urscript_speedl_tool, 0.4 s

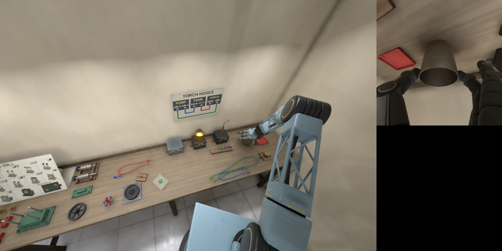R 580 927 768, 8 88 46, -99 0 17, 84, tips 0 -56 176, 30 97 176, 0 51 178, -30 97 176. Base. Head 15 45. Camera 1828, 0 71 71, 100 0 0

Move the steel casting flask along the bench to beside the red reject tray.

speedl(in_tool([0.009, 0.001, 0.017, 0.00, 0.00, 0.00]), a=5)
rq_move(140)
set_thumb([0.000, 0.000, 0.000])
set_index([0.000, 0.000, 0.000])
set_middle([0.000, 0.000, 0.000])
set_ring([0.000, 0.000, 0.000])
set_base([0.000, 0.000, 0.000])
set_head([0.00, 0.00])
